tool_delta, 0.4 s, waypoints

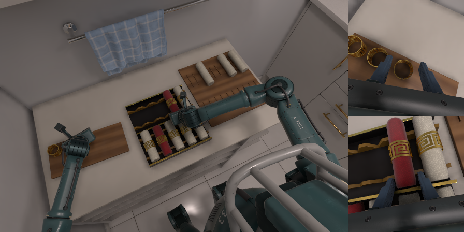R 18 851 437, -24 82 51, 91 0 42, 48. L -392 814 311, -38 77 52, 81 0 58, 55. Base. Camera 893, 0 90 44, 100 0 0

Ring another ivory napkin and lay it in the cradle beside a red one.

R505500493500500500500 L500500500500500500500 B500500500
